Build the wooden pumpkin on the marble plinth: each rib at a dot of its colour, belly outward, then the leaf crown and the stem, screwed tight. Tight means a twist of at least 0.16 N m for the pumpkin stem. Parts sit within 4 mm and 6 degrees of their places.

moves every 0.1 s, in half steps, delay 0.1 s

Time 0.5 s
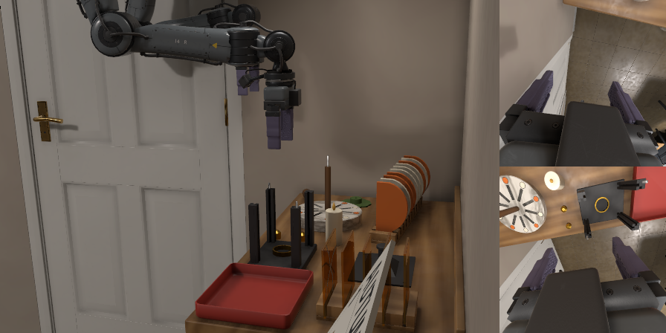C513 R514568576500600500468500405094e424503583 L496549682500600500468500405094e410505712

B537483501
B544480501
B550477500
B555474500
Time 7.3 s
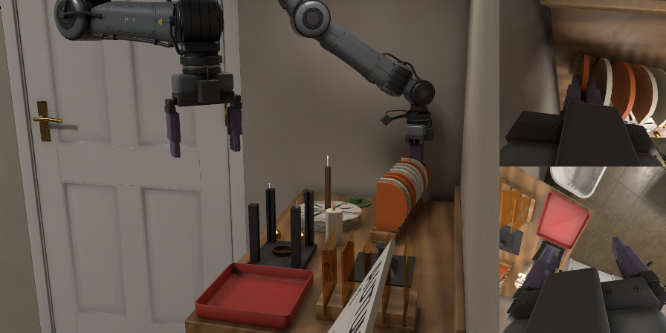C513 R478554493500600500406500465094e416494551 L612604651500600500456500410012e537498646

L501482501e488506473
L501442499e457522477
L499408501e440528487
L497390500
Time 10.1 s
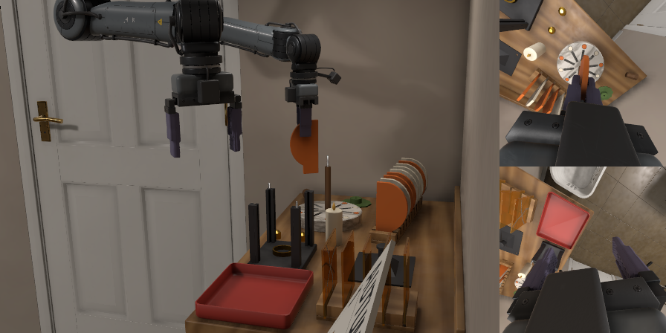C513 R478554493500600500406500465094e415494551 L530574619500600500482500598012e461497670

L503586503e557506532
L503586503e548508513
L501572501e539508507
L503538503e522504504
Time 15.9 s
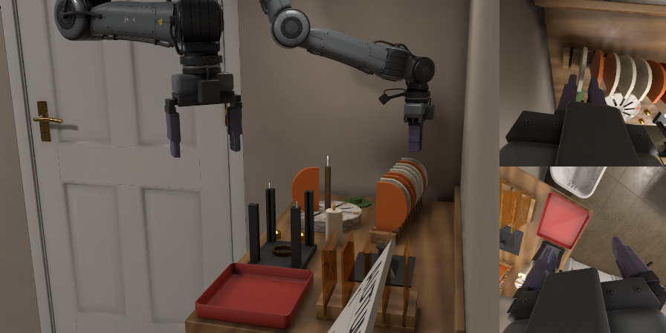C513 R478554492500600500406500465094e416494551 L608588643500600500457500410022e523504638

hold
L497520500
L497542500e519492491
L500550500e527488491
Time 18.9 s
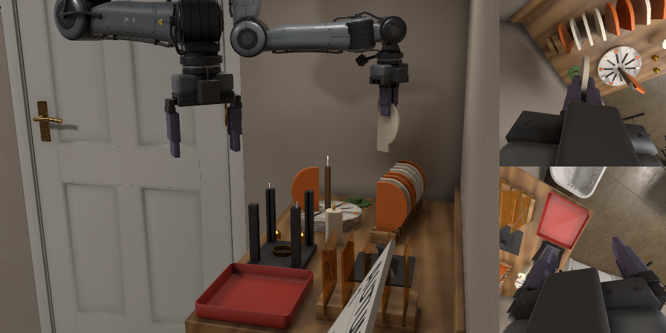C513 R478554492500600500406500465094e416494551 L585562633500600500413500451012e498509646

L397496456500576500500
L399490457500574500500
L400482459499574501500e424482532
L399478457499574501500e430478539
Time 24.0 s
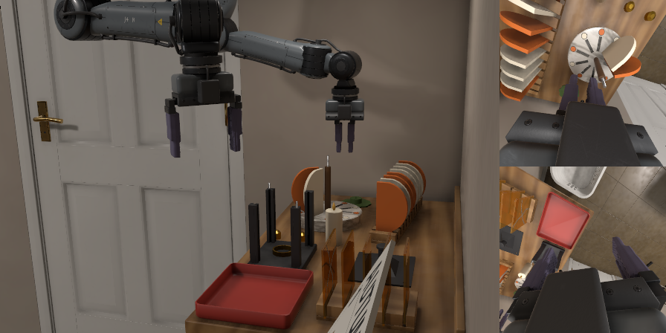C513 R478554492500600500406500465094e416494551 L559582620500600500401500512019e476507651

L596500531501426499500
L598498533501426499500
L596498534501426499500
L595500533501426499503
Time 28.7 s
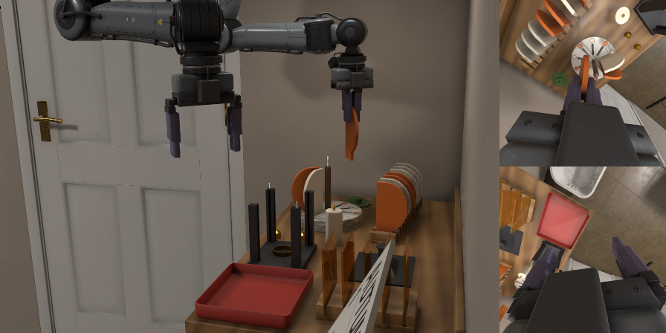C513 R478554492500600500406500465094e415494551 L557562614500600500401500486012e477506656

L444560475500532500500
L481582491499512501500
L497588494
L499586499e504506475
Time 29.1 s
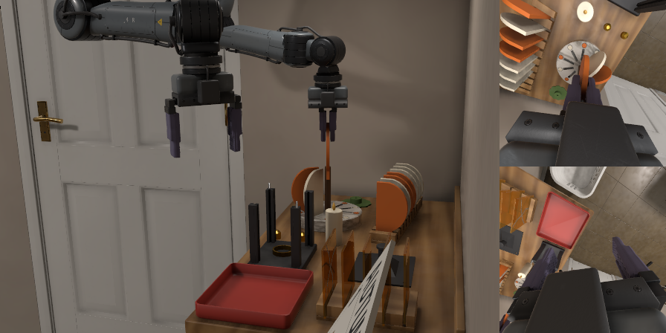C513 R478554493500600500406500465094e415494551 L544575608500600500401500513012e472504660

L501584504e508506473
L501576501e511506476
L500546500
L500514500
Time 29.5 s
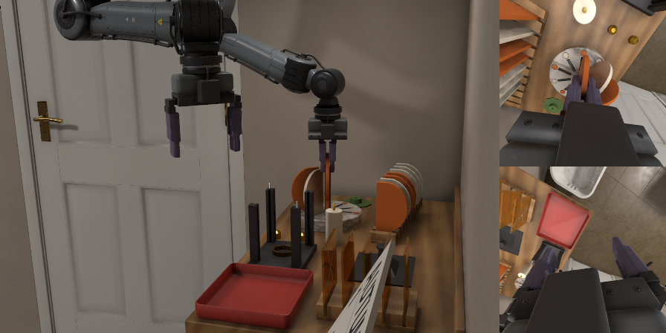C513 R478554492500600500406500465094e415494551 L544594607500600500401500513012e474506654

hold
hold
L500500500
L500504500
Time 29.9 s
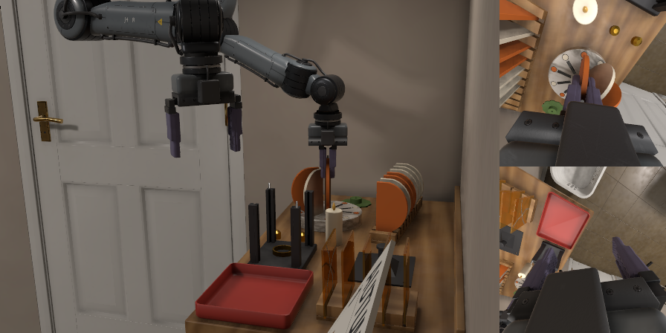C513 R478554492500600500406500465094e416494551 L544596607500600500401500513012e475506654

L501508501
L501510501
L500510500
L500510500
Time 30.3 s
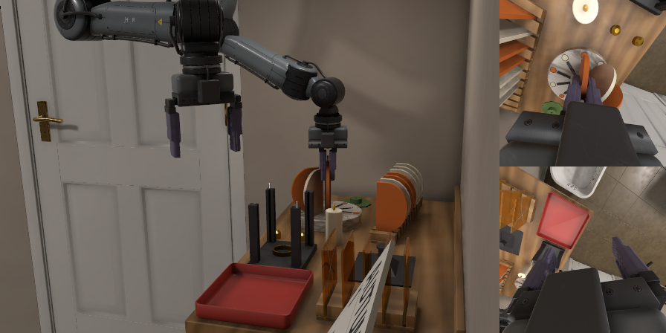C513 R478554492500600500406500465094e416494551 L544598608500600500401500513012e475506654

L500512500
L501512499
L501510499
L501510501
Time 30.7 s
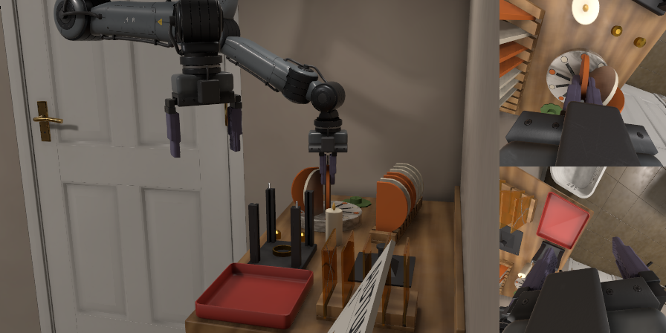C513 R478554492500600500406500465094e416494551 L544600607500600500401500513012e476506653

L500510503
L500510500
L500508500
hold
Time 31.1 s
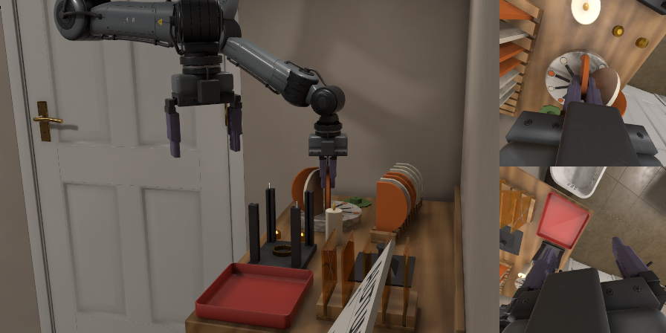C513 R478554492500600500406500465094e416494551 L544603608500600500401500513012e477506652

hold
L500500500500500500510
L500500500500500500507
hold
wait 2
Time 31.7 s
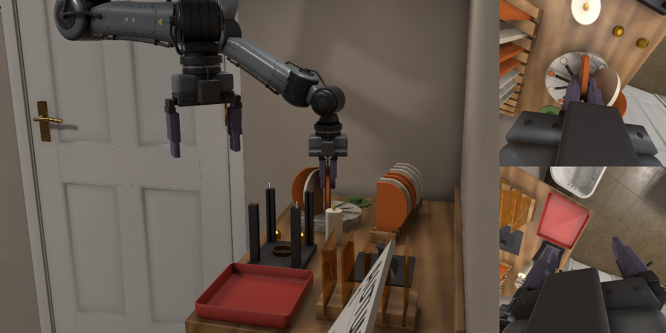C513 R478554492500600500406500465094e416494551 L544603608500600500401500513021e477506652

hold
hold
hold
L500494500
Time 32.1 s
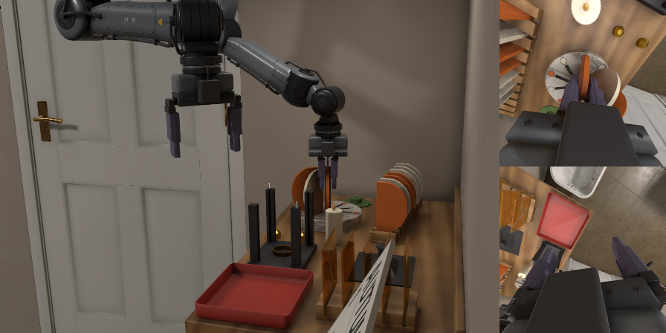C513 R478554492500600500406500465094e416494551 L544603608500600500401500513019e477506652

L500466500
L503434503500498500500
L517414506500488500500
L538410512500476500500
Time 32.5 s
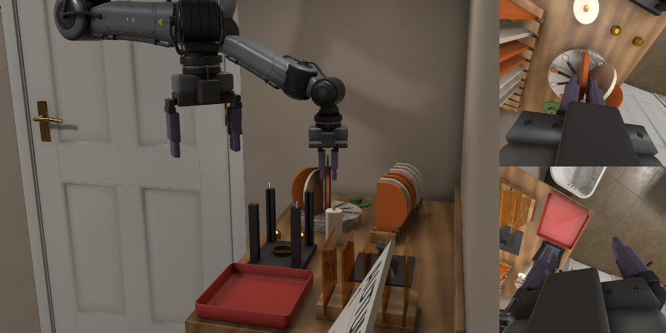C513 R478554492500600500406500465094e416494551 L544595608500600500401500512019e474506655

L574442525501456501500
L603480536501436501500
L616496538500428500500
L616498541500426500500
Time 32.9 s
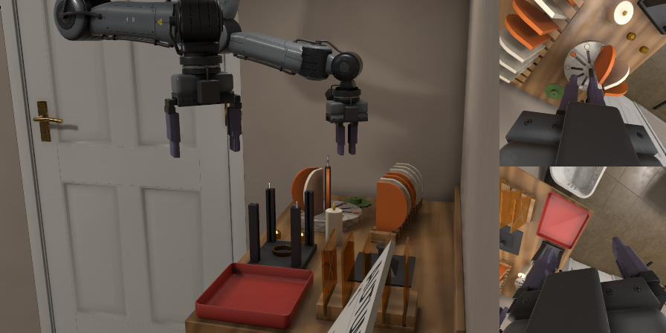C513 R478554492500600500406500465094e416494551 L559582613500600500402500479019e479507649

L616500541501426499500
L617500539501428499503
L609502539500434500500
L596508534500440500500
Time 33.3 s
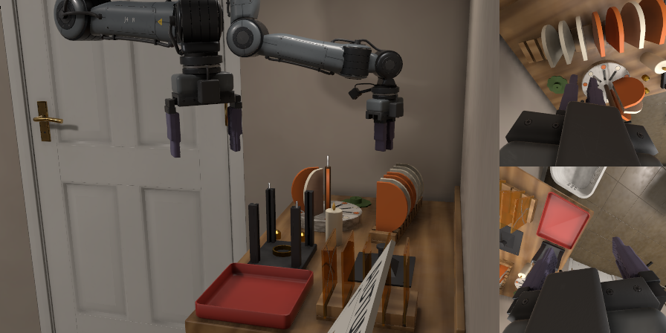C513 R478554492500600500406500465094e415494551 L585582623500600500429500430019e499509639

L564526523501458499500e573484471
L532538511501480499500
L510528505501494499500
L503508503
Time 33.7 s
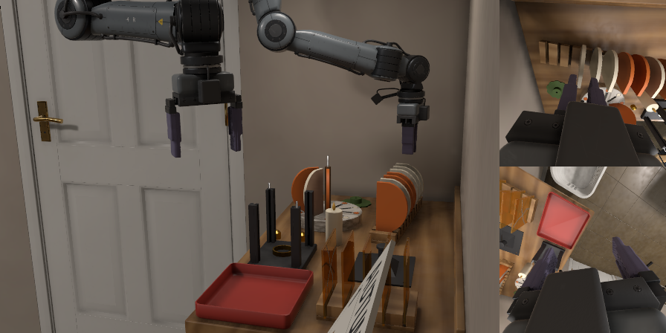C513 R478554492500600500406500465094e416494551 L600588628500600499456499410022e516506633

hold
L499500499500500500500
L500504500
L500520500
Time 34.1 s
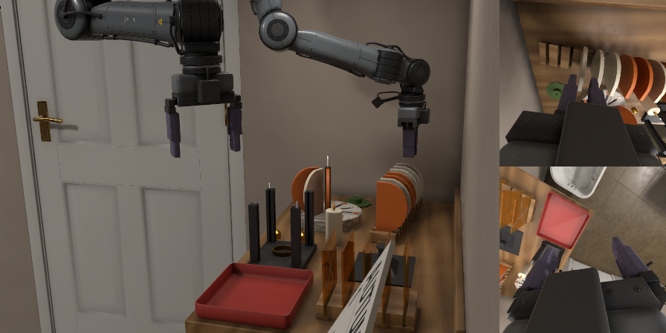C513 R478554492500600500406500465094e416494551 L601589628500600500456500410022e516505632

L500538500
L500550500
L501550499
L500544500
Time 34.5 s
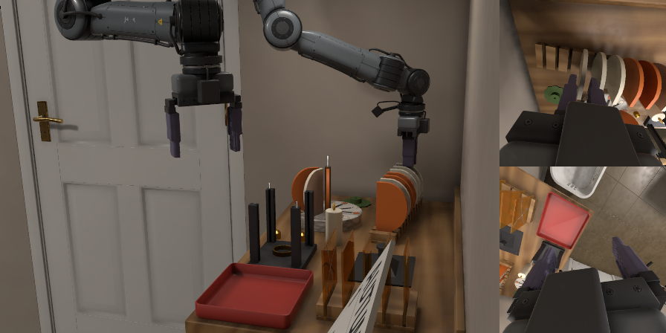C513 R478554492500600500406500465094e416494551 L601596628500600500456500410022e519504631

L500536500
L500522500
hold
hold
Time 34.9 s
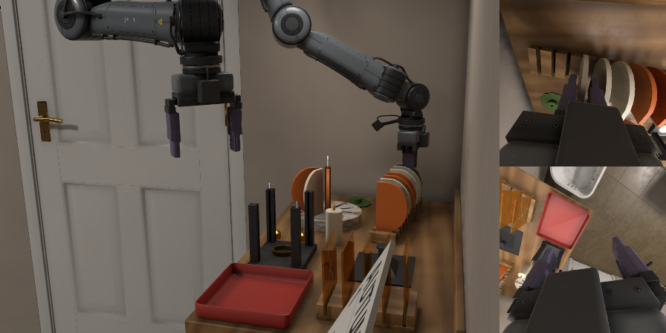C513 R478554492500600500406500465094e416494551 L601604628500600500456500410022e524503631

L497500500500500500478
hold
L500500500
hold
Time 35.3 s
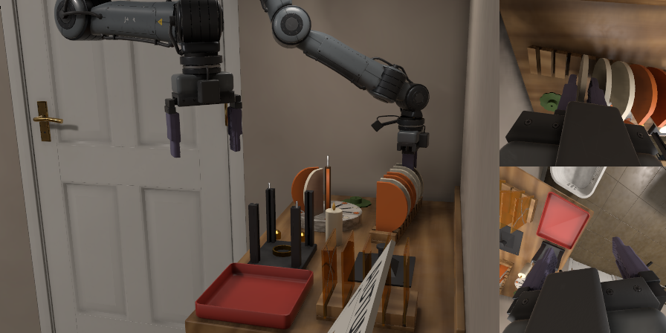C513 R478554492500600500406500465094e416494551 L600604628500600500456500410022e524503631

hold
hold
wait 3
Le495506518
Le493508531
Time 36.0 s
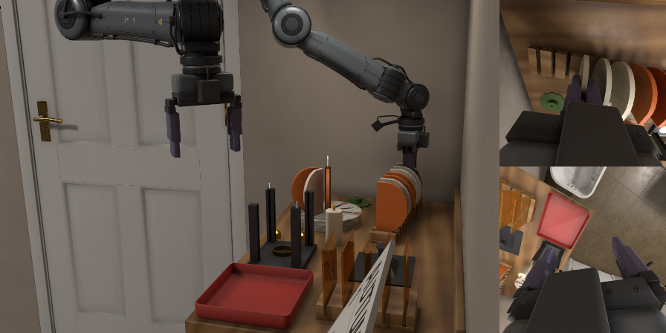C513 R478554492500600500406500465094e416494551 L601604628500600500456500410012e524503631

Le494506529
Le499504528
L501480501
L500436500
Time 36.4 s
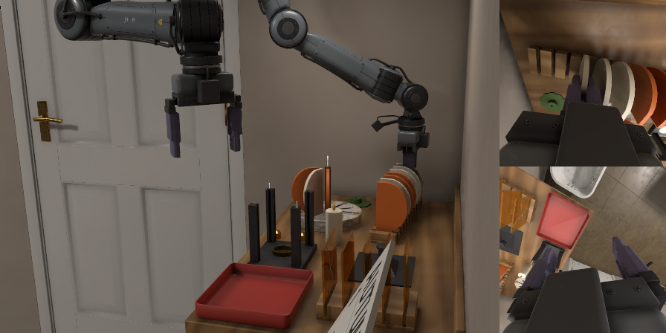C513 R478554492500600500406500465094e416494551 L601604628500600500456500410012e523504637

L499400499
L500384500
L497378500
L492378500500496500500
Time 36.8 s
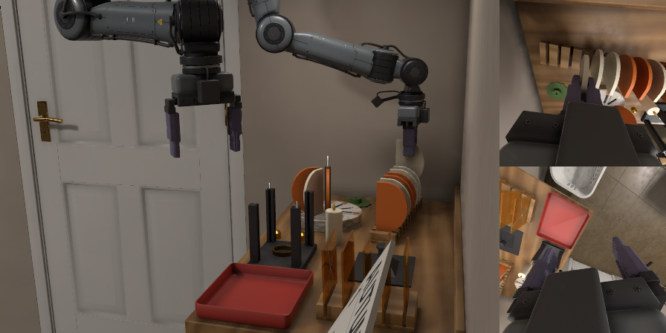C513 R477554492500600500406500465094e416494551 L601585628501600500456500410012e513507640

L467398500497488494500
L426438500496472487500
L393472498495458486500
L377492496493448493500
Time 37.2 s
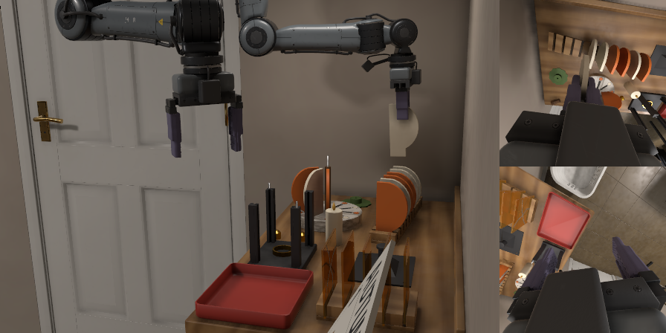C513 R478554492500600500406500465094e416494551 L593563628506600499466501406012e500509643

L380506493496444504500
L391522491498444515500
L417544492501454518500
L458572495502476511500
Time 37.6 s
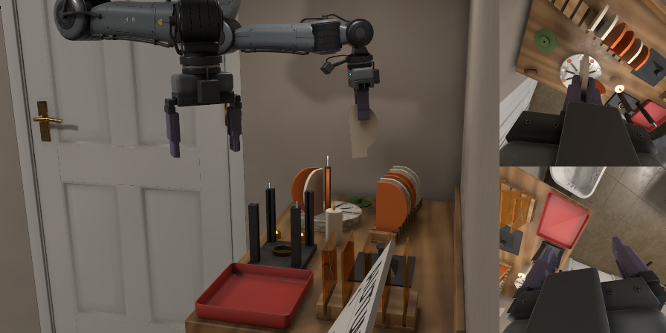C513 R477554493500600500406500465094e416494551 L566564626505600499507499400012e478507651

L487588498501492504500
L499590499
L500588500
L501584501e514504471
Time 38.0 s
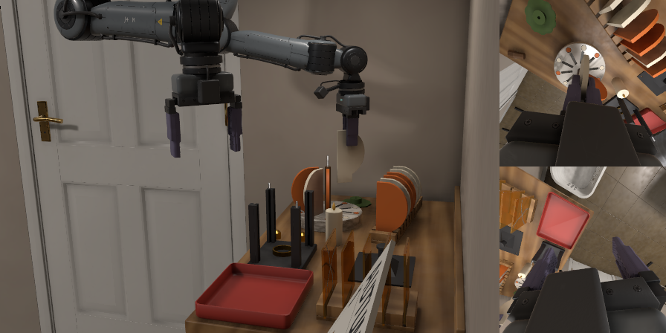C513 R478554492500600500406500465094e416494551 L561582626500600500519500402012e476507644

L500566500
L500532500
hold
hold
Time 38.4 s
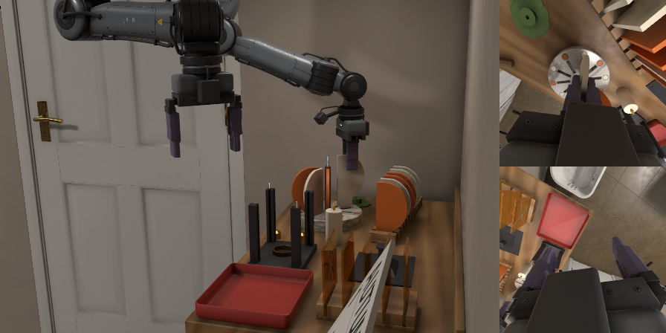C513 R478554492500600500406500465094e415494551 L561596626500600500518500402012e479507640

hold
hold
L500502500
L500506500
L500510500
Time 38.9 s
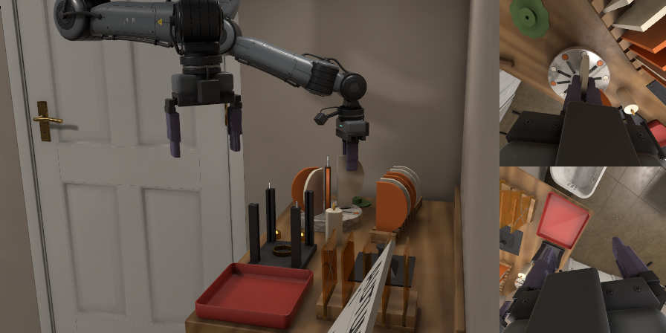C513 R478554492500600500406500465094e415494551 L561596626500600500518500402012e479507640

L499510501
L500510500
L500510500
L500510500
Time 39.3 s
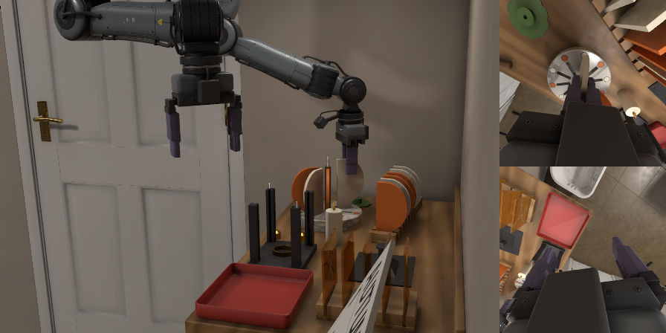C513 R478554492500600500406500465094e415494551 L561599626500600500518500402012e479507639

L500510500
L500510500
L500512500
L500512500
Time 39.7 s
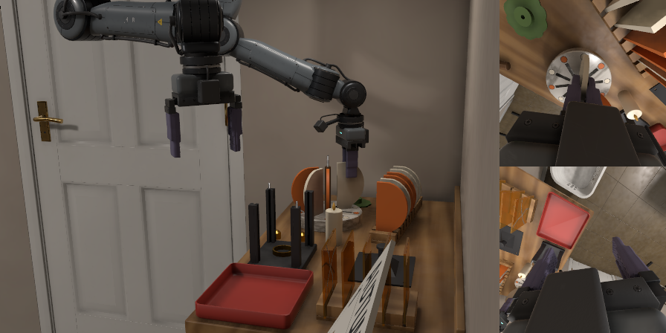C513 R478554492500600500406500465094e415494551 L561601626500600500518500402012e480508638

L500508500
L500504500
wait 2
L500500500500500500510
L500500500500500500507
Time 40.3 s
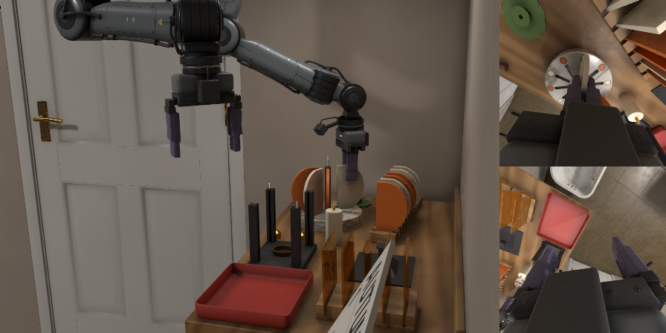C513 R478554492500600500406500465094e415494551 L561603626500600500518500402012e481508638

hold
hold
hold
hold
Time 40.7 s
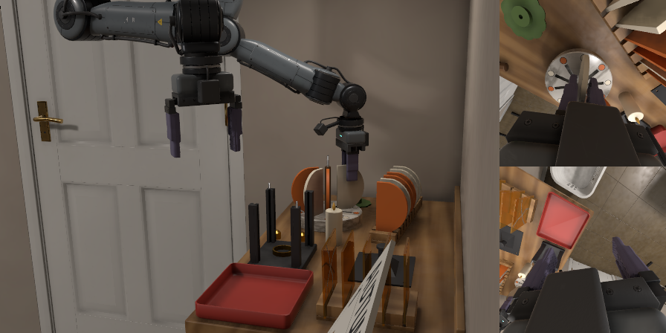C513 R478554492500600500406500465094e415494551 L561603626500600500518500402019e481508638

hold
hold
L500496500
L500472500
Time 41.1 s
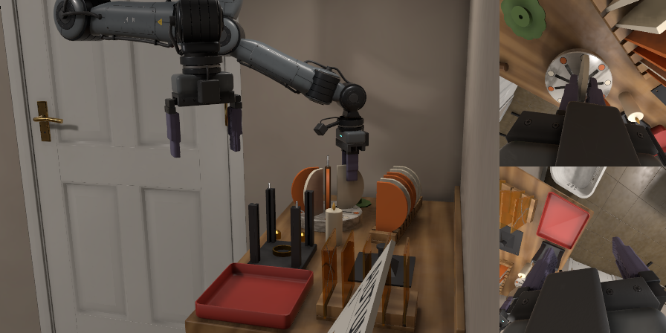C513 R478554492500600500406500465094e415494551 L561602626500600500518500402019e481508638

L500444500
L506420500500502500500
L520412498500510500500
L553438492501528501500
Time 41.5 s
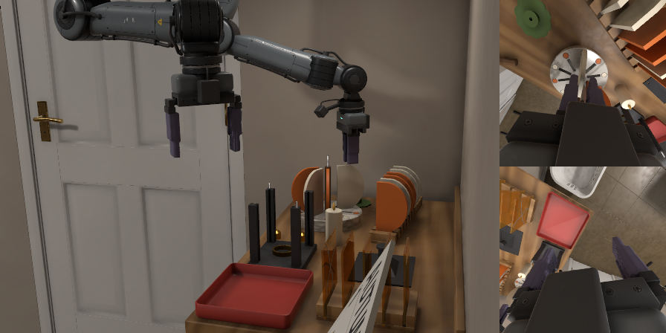C513 R477554492500600500406500465094e415494551 L562588626501600500517500401019e477507641

L588470487501544501500
L607488484499552501500
L604498483499552501503
L594506484500548500500
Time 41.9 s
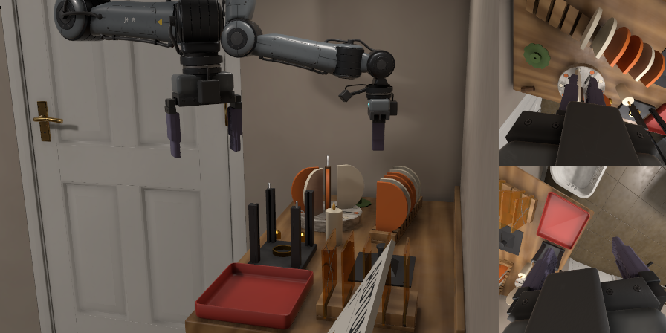C513 R478554492500600500406500465094e415494551 L581582623500600500483500402019e492509643

L583514487500542500500
L554526494500528500500
L524532497499514499500
L506524497
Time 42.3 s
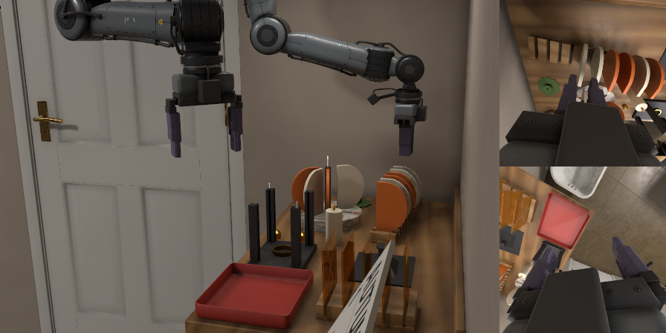C513 R478554492500600500406500465094e415494551 L597587621499600500457500410022e511508640

L501508499
hold
hold
hold
hold
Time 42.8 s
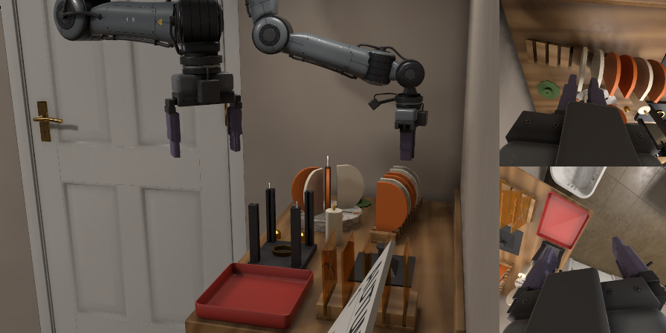C513 R478554492500600500406500465094e415494551 L597589620500600500456500410022e512507640

L500520500
L500542500
L500548500
L499548501
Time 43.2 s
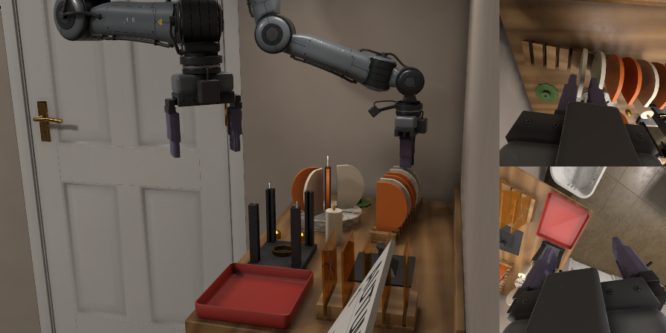C513 R478554492500600500406500465094e415494551 L597595620500600500456500410022e514507639

L499546501
L501538501
L501522501
L500506500
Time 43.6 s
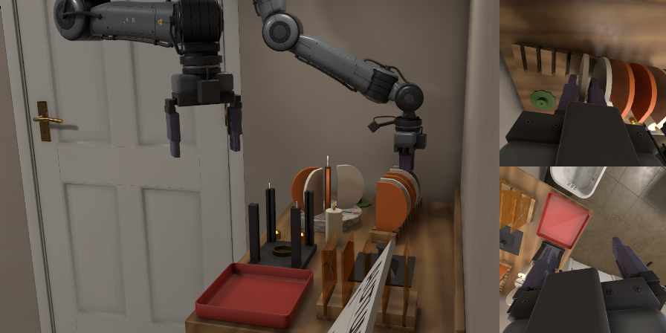C513 R478554492500600500406500465094e415494551 L597604621500600500456500410022e519506638

hold
L500500500500500500478
hold
hold
hold
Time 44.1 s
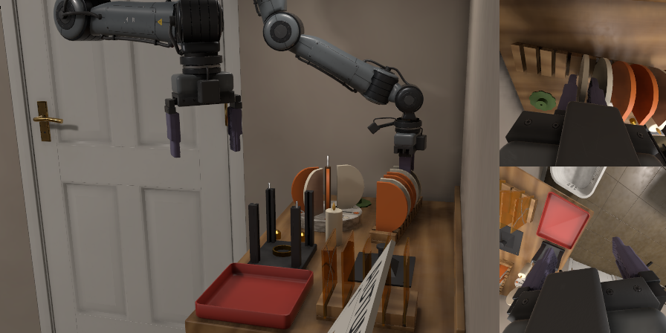C513 R478554492500600500406500465094e415494551 L597604621500600500456500410022e519505638

hold
hold
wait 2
L500458500
L500414500
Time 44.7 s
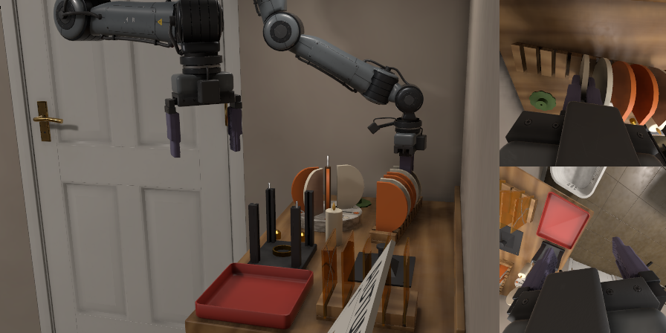C513 R478554492500600500406500465094e415494551 L597604621500600500456500410012e519505638

L500394500
L501388499
L499384499
L490388498500502500500
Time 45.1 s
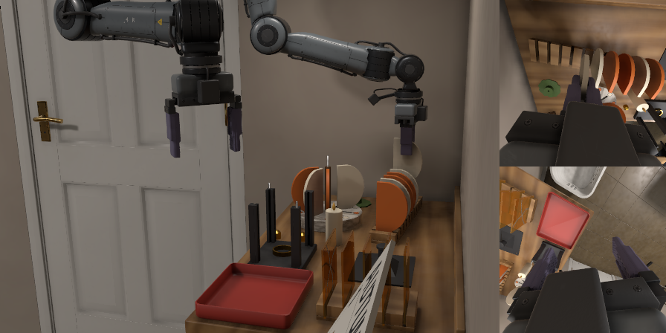C513 R478554492500600500406500465094e415494551 L597582621501600500456500410012e510508640

L459412494498514491500
L424442488496526484500
L396474481499534487500
L389492477500542494500
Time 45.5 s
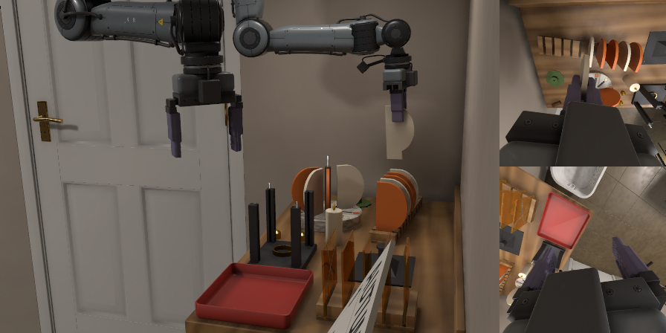C513 R478554492500600500406500465094e415494551 L588563619507600498447502415012e496509643

L388500475501546499500
L389506474501546501500
L404526472504542510500
L426548470508536517500
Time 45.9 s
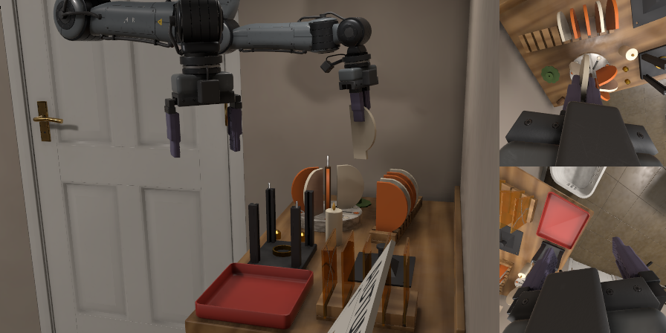C513 R478554492500600500406500465094e415494550 L563562614509600496422505437012e476506652

L460568480506522513500
L487578495
L499582501
L500582500500500500500
